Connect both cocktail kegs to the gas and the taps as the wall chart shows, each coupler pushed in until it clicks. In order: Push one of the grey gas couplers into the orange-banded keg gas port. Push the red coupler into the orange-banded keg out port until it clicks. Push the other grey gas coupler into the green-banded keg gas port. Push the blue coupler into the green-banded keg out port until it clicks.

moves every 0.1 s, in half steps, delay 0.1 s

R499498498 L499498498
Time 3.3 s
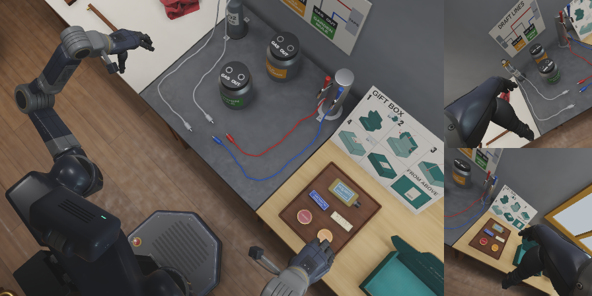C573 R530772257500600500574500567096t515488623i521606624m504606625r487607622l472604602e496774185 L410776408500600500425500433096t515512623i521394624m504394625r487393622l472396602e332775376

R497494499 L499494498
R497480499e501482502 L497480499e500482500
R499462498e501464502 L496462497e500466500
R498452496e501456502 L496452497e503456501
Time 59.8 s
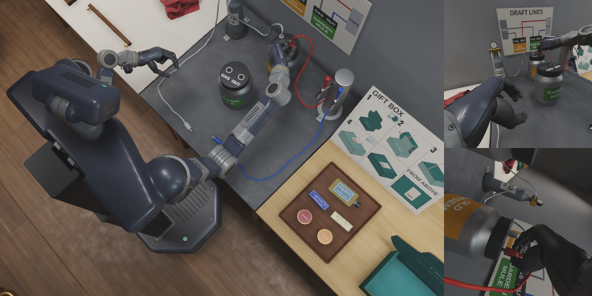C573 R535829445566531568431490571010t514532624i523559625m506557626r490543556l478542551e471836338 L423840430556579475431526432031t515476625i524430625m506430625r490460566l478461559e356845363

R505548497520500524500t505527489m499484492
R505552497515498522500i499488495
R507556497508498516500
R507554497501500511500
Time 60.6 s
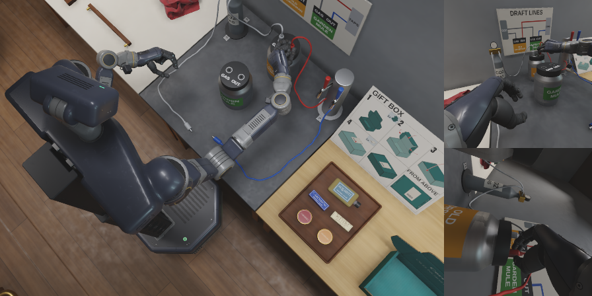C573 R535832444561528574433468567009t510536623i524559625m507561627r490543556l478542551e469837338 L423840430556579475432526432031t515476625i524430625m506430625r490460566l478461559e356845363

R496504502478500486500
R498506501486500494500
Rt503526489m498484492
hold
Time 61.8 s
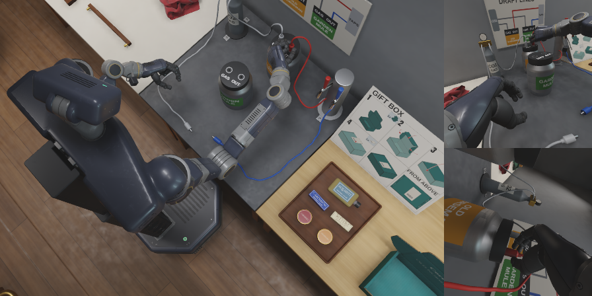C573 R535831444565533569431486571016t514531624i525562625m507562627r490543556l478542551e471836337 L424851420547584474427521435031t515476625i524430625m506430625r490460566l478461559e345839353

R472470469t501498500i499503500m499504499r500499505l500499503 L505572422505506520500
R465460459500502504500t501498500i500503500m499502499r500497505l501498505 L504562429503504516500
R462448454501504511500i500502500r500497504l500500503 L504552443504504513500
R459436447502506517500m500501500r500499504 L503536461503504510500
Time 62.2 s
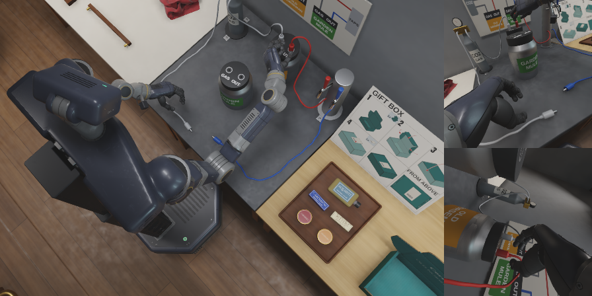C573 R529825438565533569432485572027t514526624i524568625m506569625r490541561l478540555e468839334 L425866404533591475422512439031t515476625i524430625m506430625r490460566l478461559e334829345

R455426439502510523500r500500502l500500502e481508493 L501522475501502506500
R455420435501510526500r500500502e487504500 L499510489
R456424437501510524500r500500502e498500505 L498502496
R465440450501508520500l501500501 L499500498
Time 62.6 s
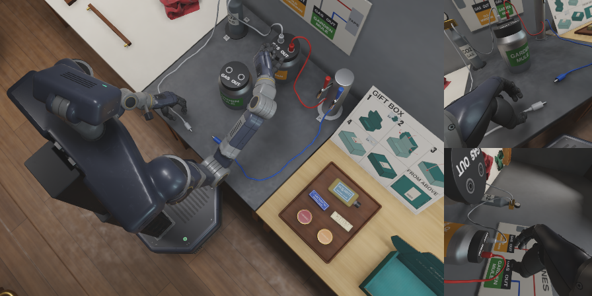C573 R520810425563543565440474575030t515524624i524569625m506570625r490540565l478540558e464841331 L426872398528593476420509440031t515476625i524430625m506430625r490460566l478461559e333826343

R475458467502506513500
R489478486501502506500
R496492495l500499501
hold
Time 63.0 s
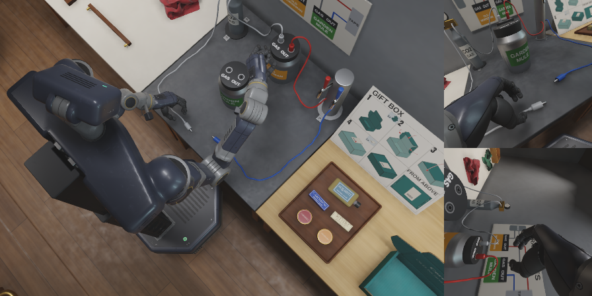C573 R514801417561549563446467578030t515524624i524569625m506570625r490540566l479540559e465841333 L426872398528593476420509440031t515476625i524430625m506430625r490460566l478461559e333827343

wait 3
L497500499
hold
L497500499
hold
hold
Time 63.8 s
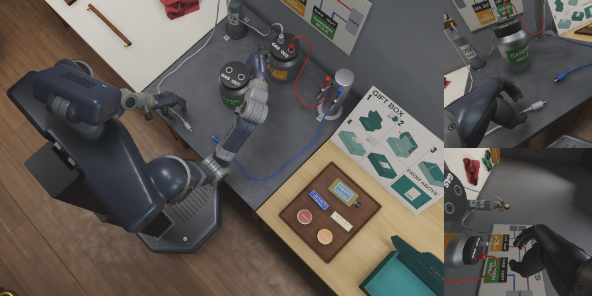C573 R515801417561549563446467578030t515524624i524569625m506570625r490540566l478539560e465841333 L425872398528593476420509440031t515476625i524430625m506430625r490460566l478461559e332827343

R497504493501502506500 L503506496
R492508484502506513500 L505514493
R487516473501508521500 L511526486
R482522462501512530500 L515538481
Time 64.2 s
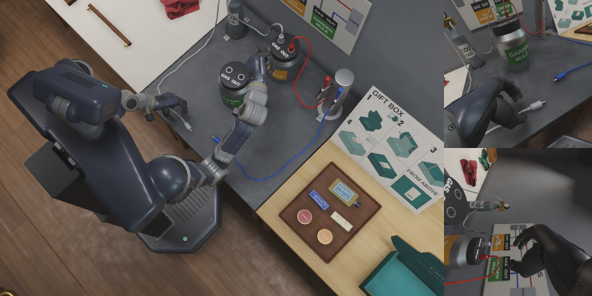C573 R514802415559552561451463579030t515524624i524569625m506570625r490540566l478539560e464842332 L426875397528593476420509440031t515476625i524430625m506430625r490460566l478461559e333827343

R479530452501516539500 L517542481503500501500
R478534446503518543500 L517540481t500495500i500504500m500504500
R478536444504518545500 L513530485t500494500i500505500m500505500
R478536444502518546500 L509518491i500505500m500505500
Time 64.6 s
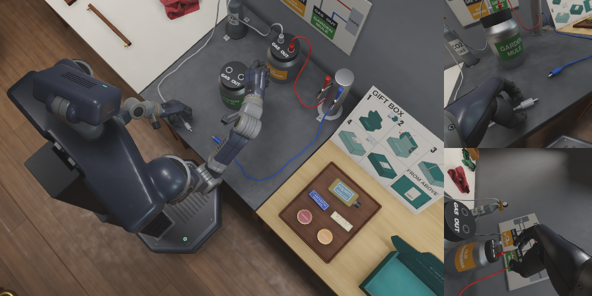C573 R509810404548567556473450583030t515524624i524569625m506570625r490540566l478539560e457845326 L430884393528593476420508440027t515474625i524432625m506432625r490460566l478461559e334828343

R478536444502518546500 L505508496t500495500i500505500m500505500
R478538446502518546500 Li500505500m500505500
R480538445502518546500 Lt500496500i500505500m500505500
R480538445502518546500 Lt500495500i500505500m500505500
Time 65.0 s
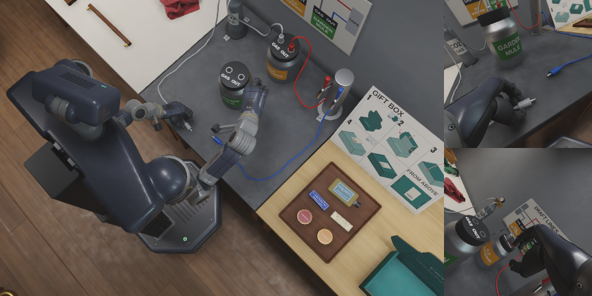C573 R503819392529580552503444583030t515524624i524569625m506570625r490540566l478539560e449848317 L431884392528593477420509440017t515470625i524438626m506438625r490460566l478461559e335828343

R478538446502518546500 Lt500499500i499500500m500505500
R478538446502518546500 Li500499500m500505500
R480538445502518546500 Lt500496499i500502499m500501499
R480540445502518546500 Lt500485496i499508498m499505498r500500499l501500499
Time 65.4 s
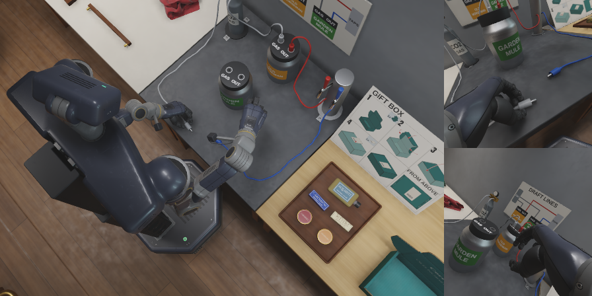C573 R498827380507585551534449579030t515524624i524569625m506570625r490540566l478539560e439849307 L432884392528593477420509440015t516470625i524439626m507442626r490460566l478461559e335828343

R480540445502518546500 Lt502475491i498513496m499509495r500500497l501500497
R480540445502516546500 Lt503469487i497516494m499513493
R482536449502516541500 Lt503471488r500500497
R484532457501514535500 Lm499513494r500500497l501499498
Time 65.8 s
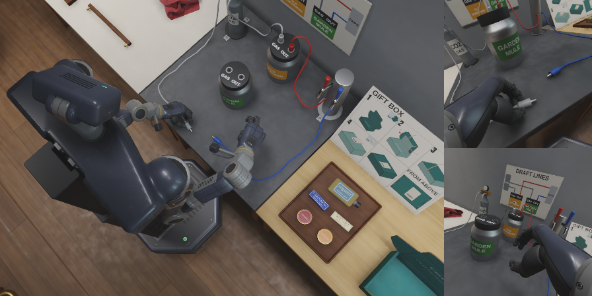C573 R493836368485583554559464572030t515524624i524569625m506570625r490540566l478539560e429847300 L432884392528593477420509440010t515466624i524440626m506442625r490460563l479461557e335828343

R488524470501510524500 Ll501499498
R493514481501506515500 Lr500500497l501499498
R496506491 Li497517494r500499497l500500498
R497502499499500503500
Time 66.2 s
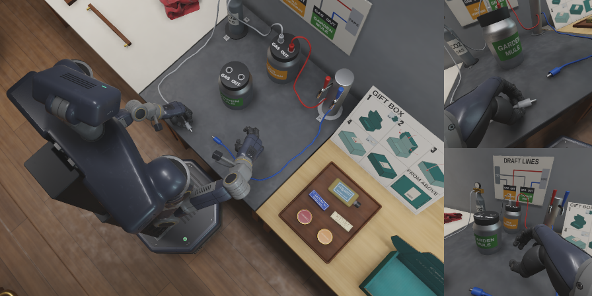C573 R491840362475579556569474567030t515524624i524569625m506570625r490540566l478539560e422845297 L432884392528593477420509440010t515466624i524440626m506442625r490460560l479460554e335828343

R498500501 Lr500499497l500500498
hold
L496504497
L496496497r500499499l500499499
L496486497503502501500
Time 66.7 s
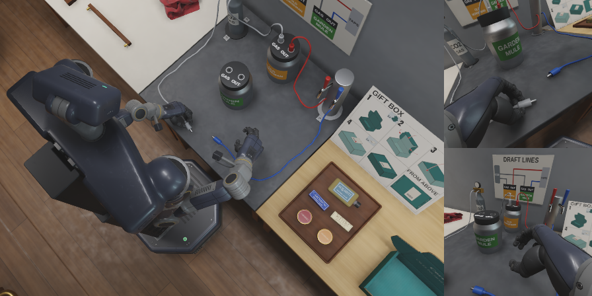C573 R490840362475579556569475567030t515524624i524569625m506570625r490540566l478539560e422845297 L432884392528593477420509440010t515466624i524440626m506442625r490459557l479460552e334828343

L500464500506504499500t503475491i497515494m499511495r500499499
L503444501511508499500t503480493i497513495m500509496r500499499l500499499
L509430505516512501500
L517424507523516502500t503478492i498512496m500510496
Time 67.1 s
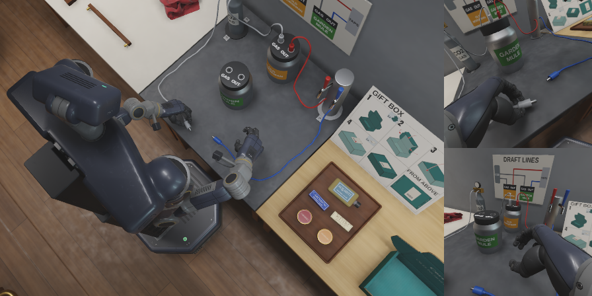C573 R490840362475579556569475567030t515524624i524569625m506570625r490540566l478539560e422845297 L432877392528594480419512443011t514467624i524440626m506442625r490458556l478459551e334827342

L526422512531520500500
L531422514536524501500
L534422515538526500500
L535422517538526500500
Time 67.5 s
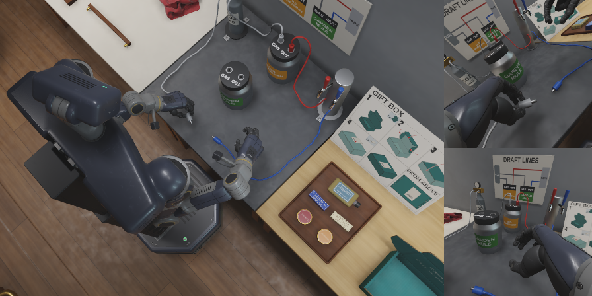C573 R490840362475579556569475567030t515524624i524569625m506570625r490540566l478539560e422845297 L437861395525597498411522460011t515467624i525440626m507442626r490457555l478458551e336831347

L535424517538528501500
L533424518538528501500
L533424518539526499500
L534426515539526499500
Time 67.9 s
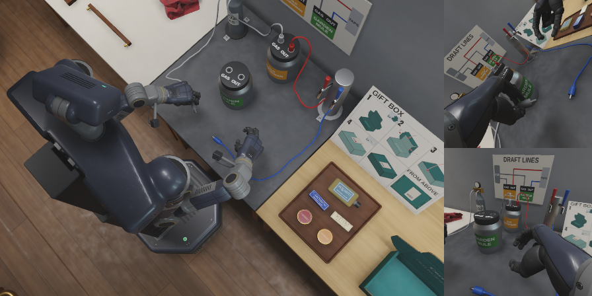C573 R490840362475579556569475567030t515524624i524569625m506570625r490540566l478539560e422845297 L444844400526594521405529486011t515467624i525440626m507442626r490457555l478458551e346842362

L534426515538526500500
L532426516538526501500
L532426516538526501500
L533426518538526500500
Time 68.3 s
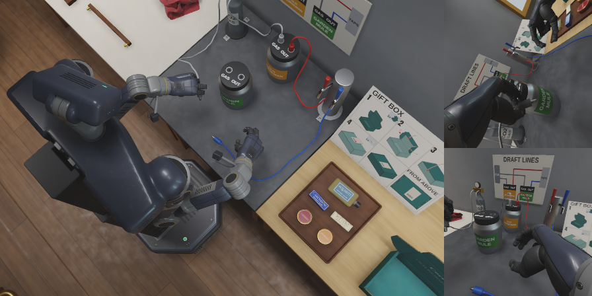C573 R490840362475579556569475567030t515524624i524569625m506570625r490540566l478539560e422845297 L452827404532585542405529514011t515467624i525440626m507442626r490457555l478458551e363849381

L534432519538526500500
L534444524536526501500
L537466531533522500500
L541492538529520500500t503477491i497513495m499511494
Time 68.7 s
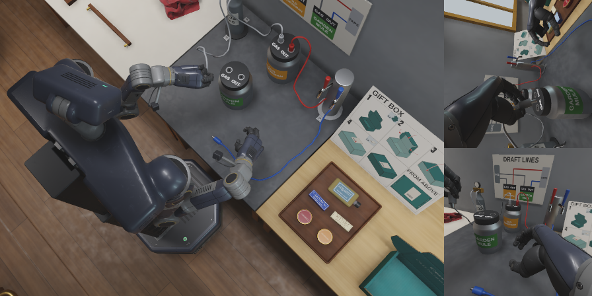C573 R491840362475579556569475567030t515524624i524569625m506570625r490540566l478539560e422845297 L460812410542571557411521540011t515467624i525440626m507442626r490457555l478458551e381846399

L546518545524518499500t503474490i497514495m499512494
L548534548521514499500t503472489i496516494m499513493
L544542545519512498500t503470488m499514493
L536542538515510499500
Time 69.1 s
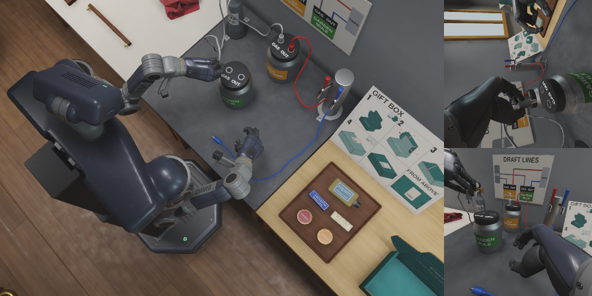C573 R490840362475579556569475567030t515524624i524569625m506570625r490540566l478539560e422845297 L471814420549559564417511554010t515467624i524440626m506442625r490457555l478458551e380846401

L526538525509506500500
L515530513504504500500t503474489i498515494m499512494
L505520506t502479492i499513495m499510495
L502512504502500499500
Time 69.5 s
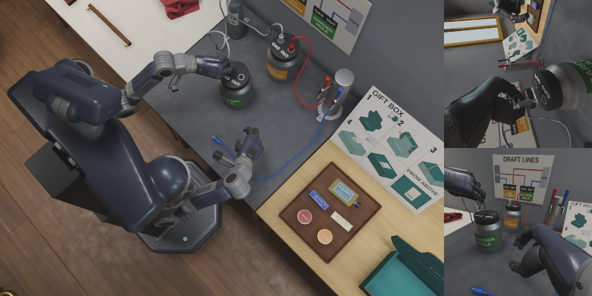C573 R491840362475579556569475567030t515524624i524569625m506570625r490540566l478539560e422845297 L478822426553555565420507559010t515466624i523440626m506442625r490457555l478458551e377847399

Lt502478492
hold
hold
L496502497505500496500
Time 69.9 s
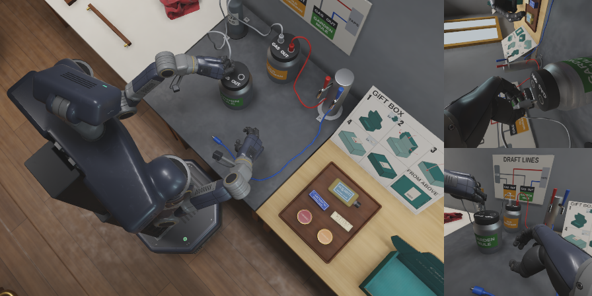C573 R490840362475579556569475567030t515524624i524569625m506570625r490540566l478539560e422845297 L478824427553554566420507559010t515467625i525440626m506442625r490457555l478458551e376847398

L496506497509500491500
L496508495514500487500
L496510495518500482500
L494510496518500482500
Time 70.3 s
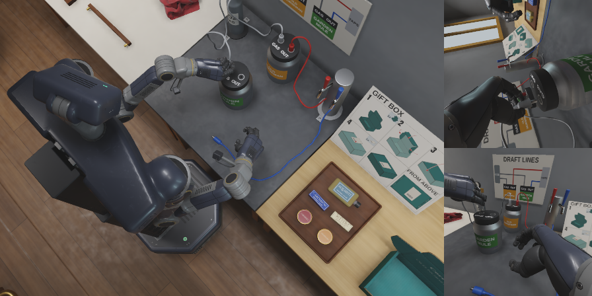C573 R490840362475579556569475568030t515524624i524569625m506570625r490540566l478539560e422845297 L478825426556547568420508560010t515467625i525441626m506442625r490457555l478458551e372848393

L494512496517500485500
L496512497511500490500
L499514498506500495500
L497516499501500497500
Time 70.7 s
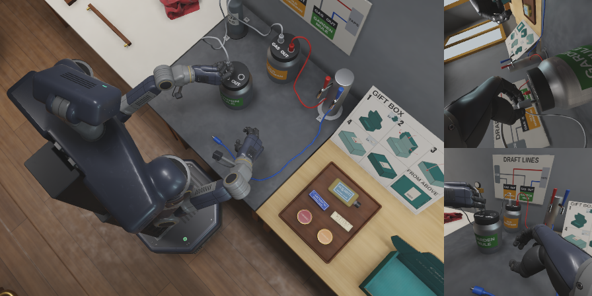C573 R490840362475579556569475567030t515524624i524569625m506570625r490540566l478539560e422845297 L477827426560532573421509561010t515467625i525441626m506442625r490457555l478458551e365849383

L497520499498500496500
L498528501490500489500t503476492m500511495
L497536504485502483500t504474490i497514495m500512494
L496540506482502480500t505471488i496515494m499514493
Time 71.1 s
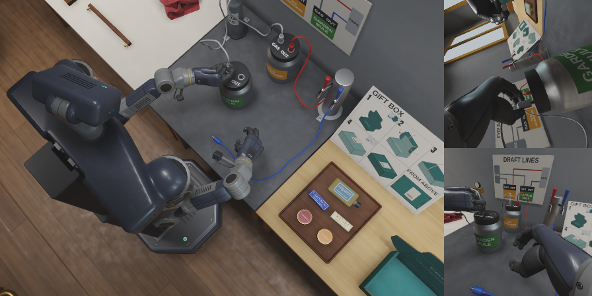C573 R490840362475579556569475567030t515524624i524569625m506570625r490540566l478539560e422845297 L478830426562530573422515561010t513466624i525441626m506441626r490457555l478458551e362848378

L496548506480500481500t506471487i496516494m499516492
L499552507481500485500t508472488
L500546509484500490500
R502500504500500500500 L501544511488500499500
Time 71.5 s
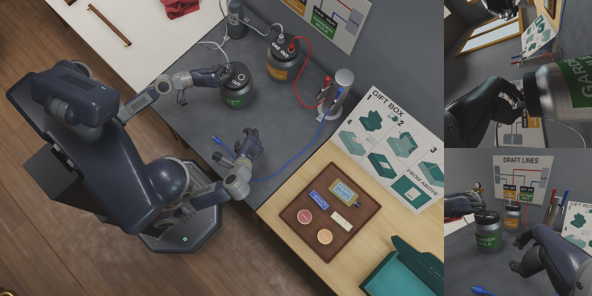C573 R490840361475579556569474567030t515524624i524569625m506570625r490540566l478539560e422845297 L477833426568526569427536558009t508462623i524440626m506437627r490457555l478458551e359847372

L501540511495500507500
L502530508504500518500
R500500509 L504518505513500527500
L504510503514500529500
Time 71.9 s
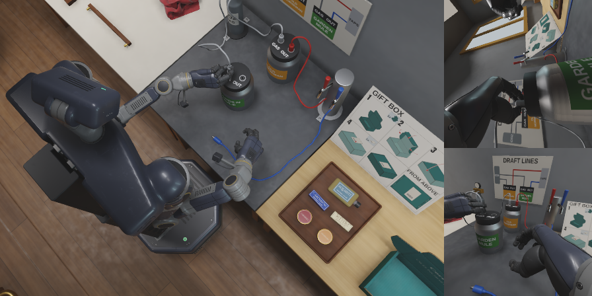C573 R490840361475579556569474567030t515524624i524569625m506570625r490540566l478539560e422845297 L477833425568526568428537558009t509459622i524437627m506434627r490457555l478458551e359848372

L503506505510498526500
L499508507506498517500
hold
hold
